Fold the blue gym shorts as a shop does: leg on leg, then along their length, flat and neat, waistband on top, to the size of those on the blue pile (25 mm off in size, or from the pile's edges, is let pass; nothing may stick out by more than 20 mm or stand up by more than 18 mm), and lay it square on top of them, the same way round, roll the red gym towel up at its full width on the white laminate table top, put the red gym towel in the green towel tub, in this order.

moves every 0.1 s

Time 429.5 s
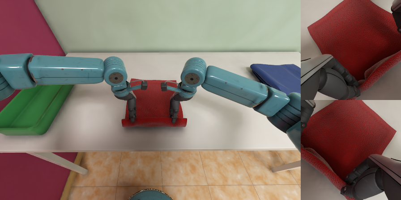C550 R527606315492581441500559581001t517536625i523552626m504552626e596561291 L483606317510581442500441419001t514465626i521449626m504449625e412536298 E500550

R504498492 L503498493502500500500
R503498494501500500500 L503499494
R502499495501500500500 L502499495501501500500
R501500497501500500500
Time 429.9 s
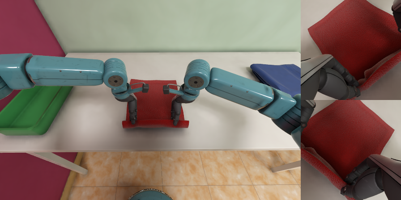C550 R528606313492582443500557582001t517536625i523552626m504552626e598561290 L484606314509582443500443418001t514465626i521449626m504449625e412535297 E500550

R501500499 L500500500500500500500
R501502502498500500500 L500503502499500500500
R500505505497500500500 L500505504497500500500e505500502
R500507507496500500500 L500506506496500500500
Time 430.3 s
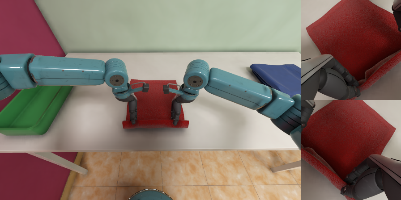C550 R528607314492580441500559580001t517536625i523552626m504552626e598561290 L484607316509580441500441419001t514465626i521449626m504449625e413536298 E500550

R500507507496500500500 L500506507496500500500
R500506506497500500500 L500507506497500500500
R500506506497500500500 L500506506497500500500
R500506506497500500500 L500506506497500500500
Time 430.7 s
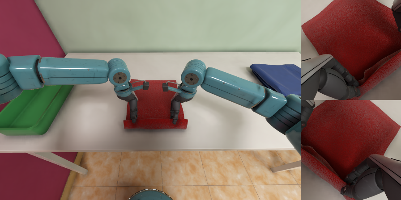C550 R528610317492577437500564577001t517536625i523552626m504552626e596562291 L484609318509577437500437423001t514465626i521449626m504449625e415538299 E500550

R500506506497500500500 L500506506497500500500
R500505505498500500500 L500505505498500500500
R500504504498500500500 L500504505498500500500
R500503503 L500503504
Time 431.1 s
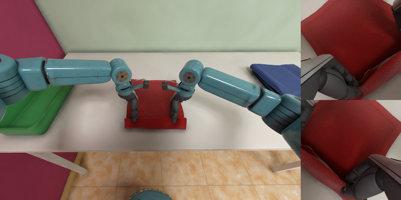C550 R528611319491575434500566575001t517536625i523552626m504552626e594563292 L484611320509575434500434425001t514465626i521449626m504449625e417540299 E500550

R500502502499500500500 L500502503499500500500
R500501501 L500501501
hold
hold
R500501500505500500500 L500501500506500500500
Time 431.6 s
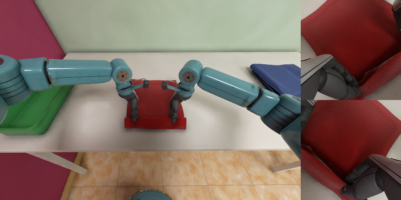C550 R528612319491574434500567575001t517536625i523552626m504552626e593563292 L484612321509574434500433425001t514465626i521449626m504449625e418540299 E500550

R500502500511500500500 L500502500511500500500
R501502500514500500500 L500501499514500500500
R501502500514500500500 L500501499514500500500
R500502500514500500500 L500501499514500500500
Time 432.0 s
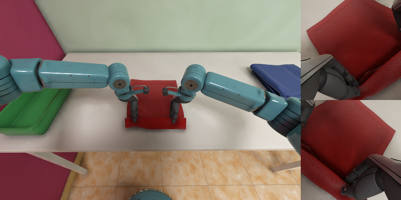C550 R528613320492585448500552585001t517537625i523552626m504552626e597564289 L485613321509585448500448414000t514465626i521449626m504449625e414538298 E500550

R500501500514500500500e510499494 L500502499514500500500
R500501499514499500500 L500501499514500500500
R500501499514499500500 L500501499514500500500
R501501499514500500500 L499501499514499500500e497498499
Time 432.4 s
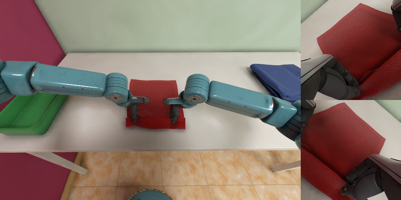C550 R528614320492594467499533594001t517537625i523552626m504552626e601564287 L485614321509594467500467406000t514465626i521449626m504449625e412537298 E500550

R501500500514500500500t499518494 L499501499513499500500
R501500500515500500500t499513496i497492497m500497498 L500501499508500500500
R500500500516500500500t498504498i498501499m500503499
R500500499517500500500t498497499i499507499m500507499
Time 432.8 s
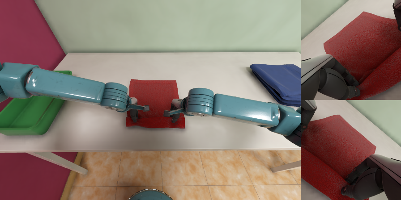C550 R528613321491599488499512599002t516537625i522554627m504554626e604566284 L485613322509597479500479402000t514464626i521449626m504449625e411537297 E500550

R501500499517500500500t499502499i499501499m500501500
R501499499517501500500t499496500i499505499m500505500
R501498500517501500500t498497500m500503500e503506494
R500497500517500500500t498491500i499509499m500508500
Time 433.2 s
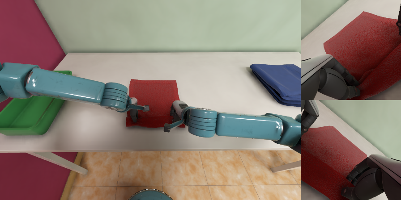C550 R528612321491599513499487599011t516534625i521560625m504560625e606569281 L485613321509597479500479402000t514464626i521449626m504449625e411537297 E500550

R500496499515500500500t498496500i500503500m500502500
R500494497508500500500t499491499i500505500m500506500
R500492497501500500500t499494499i501501500m500502500
R500490497498500500500t500490499i500506500m500507500
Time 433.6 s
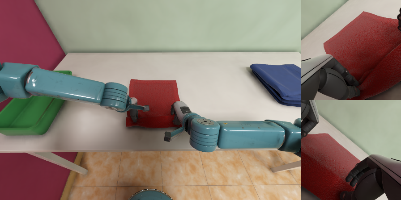C550 R528609321491596526499474597025t514526624i521566625m504565625e606570279 L485613321509597479500479402000t514464626i521449626m504449625e411537297 E500550

R500489495497500499500t501498500i500503500m500503500
R500492493499500499500t501498501i500505501m500506500
R500496491502500500500i500503500
R500501487506500500500
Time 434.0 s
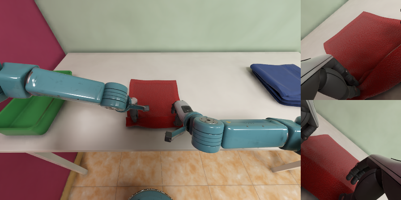C550 R528606318491597525499475597033t515522624i521570626m504571625e606570280 L485613321509597479500479402000t514464626i521449626m504449625e411537297 E500550

R500503485508500500500
R500505485509500500500i500501500e500509493
R500505488509500500500
R500506492504500500500
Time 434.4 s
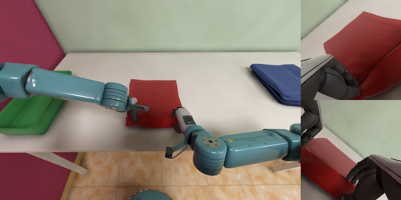C550 R528608312491592537499463593036t515522625i521572625m504572626e606574277 L485613321509597479501479402000t514464626i521449626m504449625e411537297 E500550

R500507497498500500500t500501500i500499500m500499500
R500509500496500500500
R500510500495500500500i500501500
R500511500495500500500i500499500m500499500
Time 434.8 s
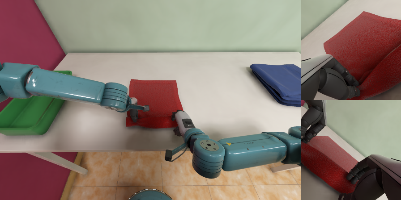C550 R528611311491594533499466594034t515522625i521571625m504572625e606575276 L485613321509597479501479402000t514464626i521449626m504449625e411537297 E500550

R500511501495500500500
R500507501i500499500
hold
hold
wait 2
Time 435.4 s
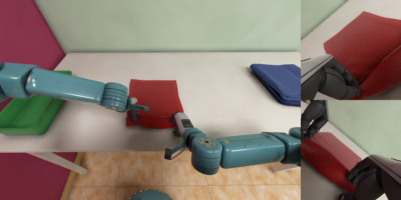C550 R528614311491595529499471596033t515522625i521571625m504571625e606575275 L485613321509597479501479402000t514464626i521449626m504449625e411537297 E500550

L499502500507500501500
L499501500514500501500t502485495i499507497m501502498
L499500499516500501500t501495497i500498499m500495499
L499500499516500500500t501495499i500497500m500498500
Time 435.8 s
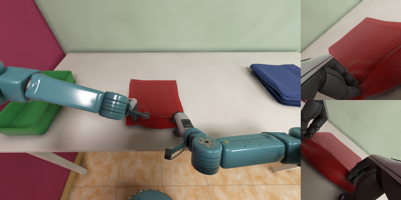C550 R528614311491595529499470596033t515522625i521571625m504571625e606575275 L484613322508599494501494400002t514464625i521447626m504447625e411539297 E500550

L500500499517500500500t501502499i500493499m500493500e504508501
L500499498517500501500t501501500i500496499m500496501
L500498498517500501500t501507499i500491498m500490500
R500501500 L500497498516500500500t500504500i500497500m500498500
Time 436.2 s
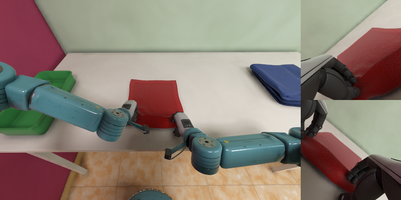C550 R528614311491595529499470596033t515522625i521571625m504571625e606575275 L484612322508598519500519402010t515465624i521440625m504440626e413543298 E500550

L500494497t500510500i500494501m500494500
L500491496t500508500i500498501m500498500e502496501
L500489496499499500500t500509500i500493500m500492500e501492501
L500490495t500501500i500498500m500498500e500492501
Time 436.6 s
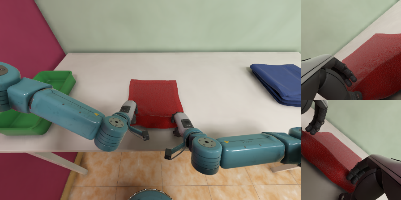C550 R528614311491595529499471596033t515523625i521571625m504571625e606575275 L484609321508596526501526404025t515475624i521435626m504434625e414542298 E500550

L499493493500500501500t500504500i500493500m500494500
L500496490503500501500
L500500487506500500500m500496500
L500503484508500500500
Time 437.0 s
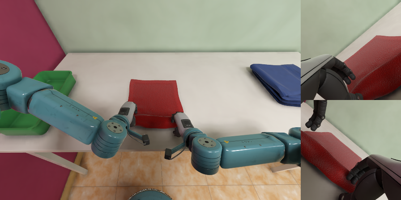C550 R528614311491595529499471596033t515523625i521571625m504571625e606575275 L484607317508595530501530405035t515478624i521428626m504429625e415543298 E500550

L500505485509500500500m500499500
L501505488509500500500
L501506493504500500500
L500507497498500500500i500501500m500501500e502501500
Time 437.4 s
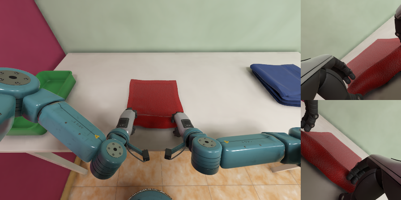C550 R528614311491595529499471596033t515523625i521571625m504571625e606575275 L484608312508591540501540408036t515479624i521428626m504428625e419549299 E500550

L500508499494500500500t500499500
L500509500494500500500t500500501
L500511501494500500500t500496499i500503499m500502499
L500512501495500500500t500499500i500501500m500501500
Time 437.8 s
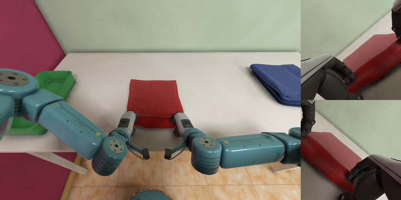C550 R528614311491595529499471596033t515523625i521571625m504571625e606575275 L484613312508594533501533405034t515478624i521429625m504429625e418549298 E500550

L499508500497500500500
hold
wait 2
Lt499502501m500499500
R500500501499500500500t500503499i500499500m500499499 L500501501499500500500t500501501i500501500m500501500
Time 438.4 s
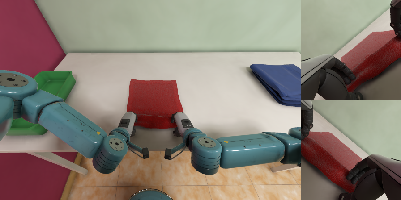C550 R528614311491595529499471596033t515523625i521571625m504571625e606575275 L484615312508595530501530405032t515476624i521429626m504429625e417550298 E500550

R500501502t501507498i500497499m500497499 L501501503498500500500
R500501503498500500500t501510498i500494499m500496499 L501501505498500500500t500498500i500502500
R499502503t501511498i500494499m500496499 L501502505498500500500t500499500m500502500
R499501503500500500500t499499502i500499501m500498501 L500502504t500498500m500501500
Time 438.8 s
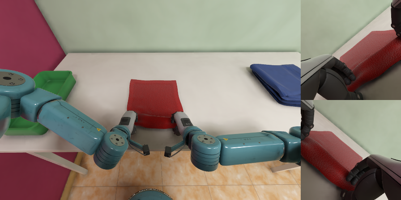C550 R528615312491596527499473596019t516532623i521566624m504567624e606575276 L485615313508596527501527404029t515475625i521431626m504431625e417549298 E500550

R500501502503500500500t499496501i500501501m500500501 L500502503503500500500t500494499i500503499m500502500
R500501502506500500500t499495502m500500501 L500502503506500500500t500490498i500506499m500503499e505503502
R500501502507500500500t500499500 L500502502507500500500t501487497i500508498m500504499
R500501502507500500500t500505499i500497499m500499499e499502500 L500501503507500500500t500493498i500505499
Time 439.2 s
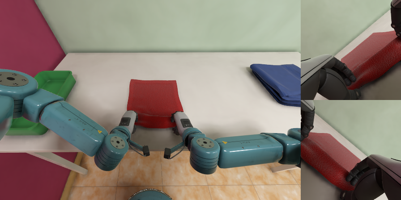C550 R528615313491594533499467594023t515529624i521566625m504567625e606576275 L485615314508594532501532405018t516468623i521436625m504434624e418550298 E500550

R500502502507500500500t501510498i500494499m500497499 L500501502507500500500t500494498i500505499m500503500
R500502502507500500500 L500501502507500500500t499506502i500497501m500500501
R500501501506500500500t501508498i500495499m500497500 L500501501507500500500t499504502i500500501m500502501
R500500501505500500500t500507498i500495499m500497500 L500500501505500500500t499503502i500501501m500503501e500508498
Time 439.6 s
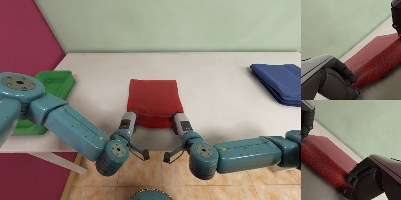C550 R528615314491590543499457590009t516538622i521561624m504563624e606577274 L485615315508590543501543410014t515466623i521438625m504437625e420552298 E500550

Lt500498501m500504501
Rt500505499i500496499m500497500 L499501501501500500500i500503500m500505500
L500501500t500496500i500504500m500506499
Rt500504499i500496499m500497499 Lt500496500m500506499
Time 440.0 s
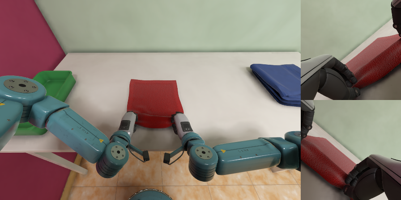C550 R528615314491589545499455589003t516541622i521558624m504561624e606577274 L484615316508589545501545411008t515465624i521441625m504441625e420554298 E500550

Rt500505499m500497499 Lt500495500i500505500m500505500
Ri499496499 Lt500494500i500506500m500505500
Ri499495499 Li500507500m500506500
Rt500505498m500497500 Lt500498499i500508499m500501499
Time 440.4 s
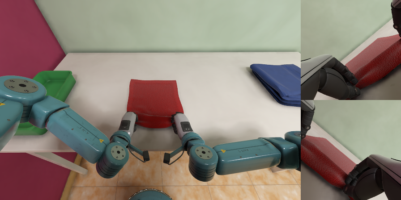C550 R528615314491589545499455589002t516542622i521558624m504560624e606577274 L485615316508589545501545411005t515464626i522443627m504444627e420554298 E500550

Rt501506498 Lt500491498i499506498m501504498
Ri500494498m500497499 Lt501485496i499509497m501506498
Rm500497499 Lt502480494i499511495m501508497
Lt502481493i499511495m500507497
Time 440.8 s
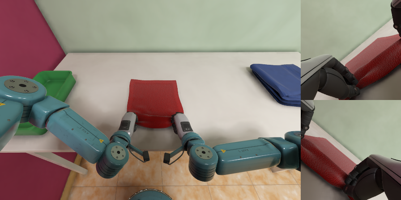C550 R528615314491589545499455589001t516542622i521557624m504559624e606577274 L485615316508589545501545411002t515463626i522446626m504445626e420554298 E500550

hold
hold
Rt501506498m500497499 Lt502482494
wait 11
R500498502494500500500 L499498502493500500500
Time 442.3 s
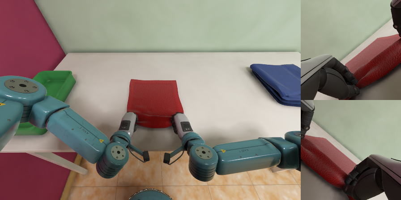C550 R528615314491589544499456590001t516542622i521557624m504558624e606577274 L485615315508589544500544410002t515462625i521445626m504445626e420554298 E500550

R500496504487500500500 L499496504487500500500
R500494505484500500500 L500495505484500500500
R500494504484500500500 L500494504484500500500e489480500
R500494504484500500500t500505498 L500493504484500500500
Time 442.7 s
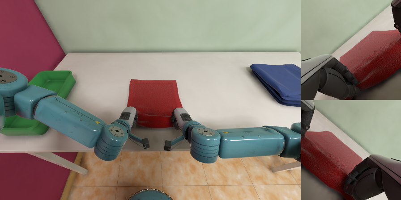C550 R528613315491597523499477597000t516544622i521555623m504556624e606573277 L484613316508597523501523403002t515462625i521446626m504445626e415547297 E500550

R500494504484501500500e499485511 L500494503484500500500
R500494503484501500500i500496499m500499500e498485511 L500494503484500500500
R500494503485500500500 L500494503485500500500
R500497502490500500500 L500496503491500500500
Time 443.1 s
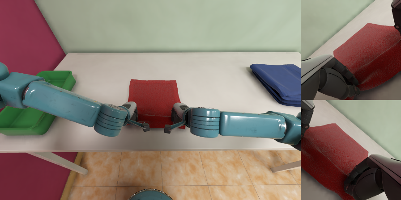C550 R528611316491600501500499600000t515545621i521555624m504555624e605568282 L484611317508600501501501400002t514462625i521446626m504445626e411540297 E500550

hold
Rt500496503i500500502m500498502
hold
Rt500498502i500498501m500497501
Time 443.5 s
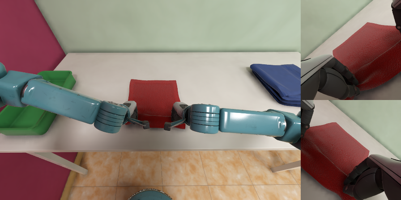C550 R528610316491600500500500600000t515541624i521555626m504554626e605567282 L484610317508600500501500400002t514462625i521446626m504445626e411540297 E500550

R500500500t500493501i500504500m500506500 L500500500
R500498499502500500500t500492500i500506499
R500496499505500500500i500506500
R500497498505500500500i500503500
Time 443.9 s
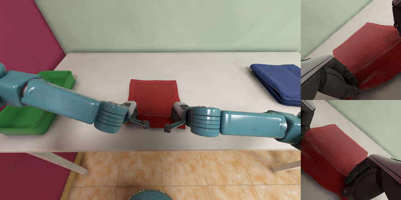C550 R528609316491600504500496600011t515534624i521560625m504560625e605567282 L484610317508600500501500400002t514462625i521446626m504445626e411540297 E500550

R500498498505500500500t500497500i500503500m500503500
R500499498505500500500
R500499498505500500500t500497500i500503500m500504500
R500500497505499500500t500496500i500503500m500504500
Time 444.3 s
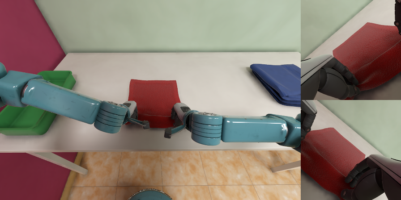C550 R528609315491599511500489599017t515531624i521563625m504563625e606568281 L484610317508600500501500400002t514462625i521446626m504445626e411540297 E500550

R500500497505499500500t500496500i500503500
R500501497505500500500t500496500i500504500m500504500
R500503496505500500500t500497500i500504500
R500504496506500500500t500496500i500504500m500504500
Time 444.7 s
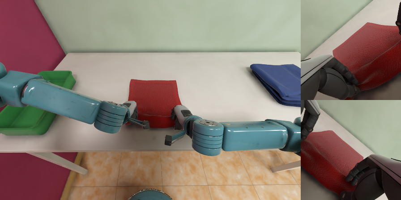C550 R528609314491598519499481598026t515527624i521567625m504568625e606570279 L484610317508600500501500400002t514462625i521446626m504445626e411540297 E500550

R500504496506500500500i500503500
R500505496505500500500t500495500i500504500m500504500
R500506497504500500500
R500507498
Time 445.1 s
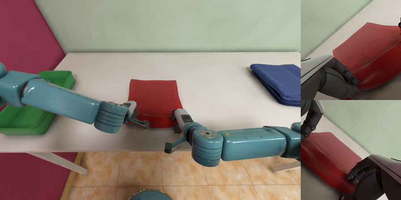C550 R528612313491596526499474597035t515522624i521572625m504572625e606573277 L484610317508600500501500400002t514462625i521446626m504445626e411540297 E500550

R500507500499500500500
R500508501498500500500
R500508501498500500500
R500505500
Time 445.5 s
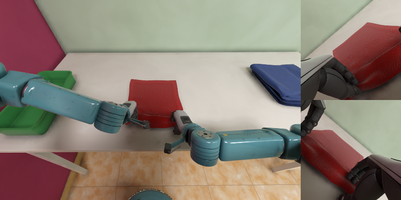C550 R528615313491597524499476597035t515521624i521572625m504572625e606574277 L484610317508600500501500400002t514462625i521446626m504445626e411540297 E500550

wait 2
R500503500t501501500i500501500
R500503501500500500500t501505500i500498500m500499500
R500504502t500502500i500499500m500498500e500498502
R500504502500500500500t500504500i500496500m500496500
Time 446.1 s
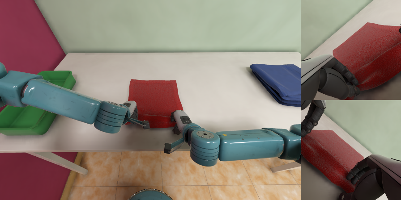C550 R528615313491597524499476597031t515524624i521570625m504570625e606574277 L484610317508600500501500400002t514462625i521446626m504445626e411540297 E500550

R500504502501500500500t500503500i500496500m500496500
R501504503503500500500t500503500m500496500
R501504502503500500500t500503500i500496500m500496500
R501504502503501499500t500503500i500496500m500497501
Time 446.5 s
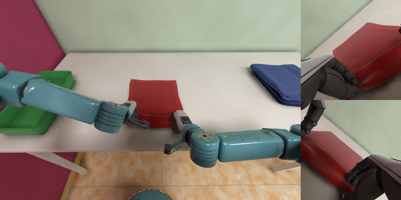C550 R528615314491596528499472596023t516528624i521566625m504565624e606574277 L484610317508600500501500400002t514462625i521446626m504445626e411540297 E500550

R500504502503501499500m500497501
R500504502503500500500t499503501i500496501m500496501
R501504502503500500500i500496500
R501505503503500500500t500503500i500495500m500496500
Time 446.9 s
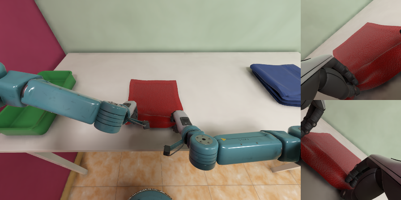C550 R528615315491594533499467594015t516532625i521561626m504561625e606575276 L484610317508600500501500400002t514462625i521446626m504445626e411540297 E500550

R501505503503500500500t499505500i500494500m500495500
R501505503503500500500m500495500
Rt499505500i500494500m500495500
Rt499501499i500493499m500495500
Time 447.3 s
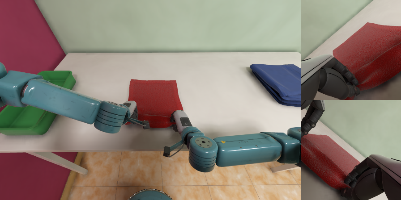C550 R528615316490592537499463593008t516534625i521557626m504557626e606575276 L484610317508600500501500400002t514462625i521446626m504445626e411540297 E500550

Ri500492499m500500499
Rt500504499i500494499m500499499
Rt500511498i499493497m500497499
Rt501517495i499490495m500495498
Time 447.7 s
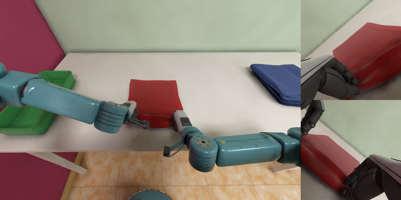C550 R528615316490592537500463593007t515533625i522553626m504556625e606575276 L484610317508600500501500400002t514462625i521446626m504445626e411540297 E500550

Rt501520494i499488495m500493498
Rt502520493
Ri498487495
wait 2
R502504500497500499500
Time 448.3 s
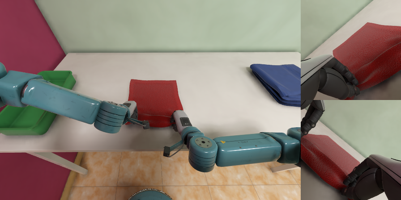C550 R528615316490592537499463593004t515536625i522554626m504555625e606575276 L485610317508600500501500400002t514462625i521446626m504445626e411540297 E500550

R502503500494500499500t502518494 L500500501499500500500
R502501501491501499500
R502500502489501499500 L500500501498500500500
R502499502487500500500 L500499501498500500500
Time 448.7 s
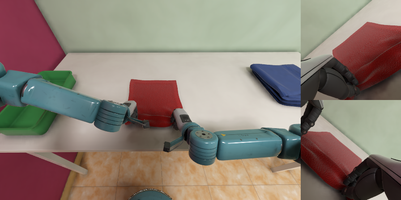C550 R528614316492596527499473596002t515536625i522553626m504553625e606573277 L484610317508600499501499400002t514462625i521446626m504445626e411539297 E500550

R501497503486500500500t502518494e501486509 L500499501498500500500
R501496503485500499500 L500499501498500500500
R501496503485500499500 L500499502497500500500
R501496503485500500500 L500499502495500500500
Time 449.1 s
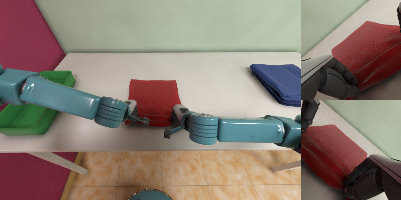C550 R528613316492599507499493600001t515536625i522553626m504553624e606568281 L484610318508600495501495400002t514462625i521446626m504445626e410539297 E500550

R500495504485500500500i498487495m500496499 L500498503493500499500
R500495506485500500500 L500497505491500500500
R500495507486500500500t502519493 L500496507488500500500
R500495508486500500500i499487495m501496498 L500496509487500500500
